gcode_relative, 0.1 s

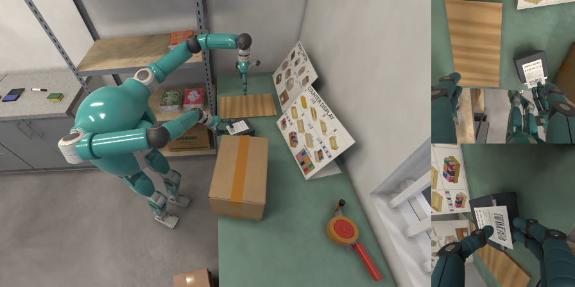R 452 305 88, 56 43 -71, -56 -43 -71, 30, tips 0 -24 145, 12 23 147, -12 23 147. L 476 489 278, 1 -1 -100, 42 -91 1, 126, tips 0 76 146, 12 -74 147, -12 -74 147. Base. Camera 812 -464 1015, -32 54 -78, 91 42 -9

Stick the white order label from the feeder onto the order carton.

T1 G91 G1 X0.0 Y0.0 Z0.0 A0.0 B0.0 C0.0 S21.3
T1 M100 (thumb) 0.0 3.1 0.0
T1 M100 (index) 0.0 -2.9 0.0
T1 M100 (middle) 0.0 -3.5 0.1
